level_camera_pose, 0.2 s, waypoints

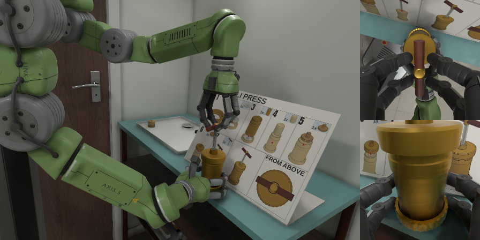R 112 381 667, 54 18 82, 83 0 -55, 51, tips 18 -32 146, 18 35 146, -18 42 146, -18 -39 146. L 115 212 667, 0 100 0, 74 0 -67, 17, tips 18 16 146, 18 -17 146, -18 -17 146, -18 16 146. Base. Camera 411, 2 29 96, 100 -5 0
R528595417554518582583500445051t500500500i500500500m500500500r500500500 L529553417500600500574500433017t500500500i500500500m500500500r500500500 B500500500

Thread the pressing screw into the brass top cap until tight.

R528595417554517582583500445038t501533487i499453480m499450482r499548482 L529553416500600500574500433030t500506500i500494501m500494501r500506501 B500500499
